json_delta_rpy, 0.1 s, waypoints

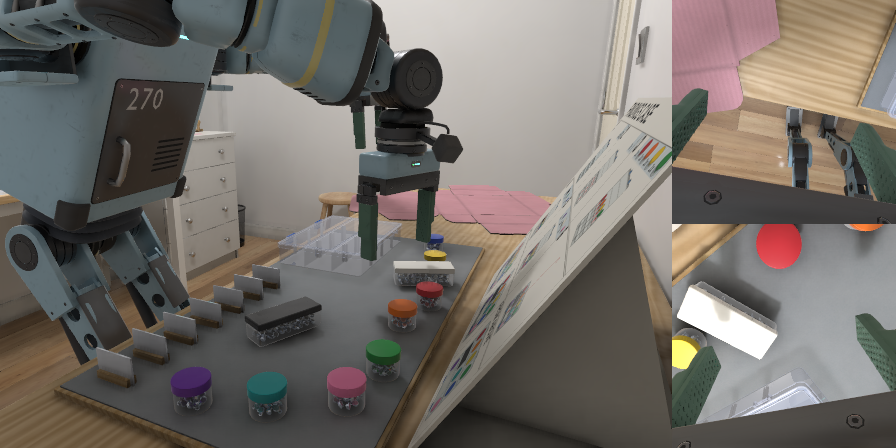R 603 -194 79, -1 0 -100, -50 -87 0, 104. L 473 205 177, 6 -1 -100, -14 -99 0, 110. Base. Camera 698 -790 265, -28 92 -26, 96 29 0

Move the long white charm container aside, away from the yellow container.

{"right": {"position": {"x": 12.2, "y": 11.1, "z": 0.4}, "rotation": {"roll": -0.6, "pitch": -0.3, "yaw": -22.2}}, "left": {"position": {"x": -0.1, "y": -0.3, "z": 0.5}, "rotation": {"roll": -0.3, "pitch": -0.2, "yaw": -0.2}}, "base": {"forward": -0.1, "left": 0.2, "turn_left": 0.0}}
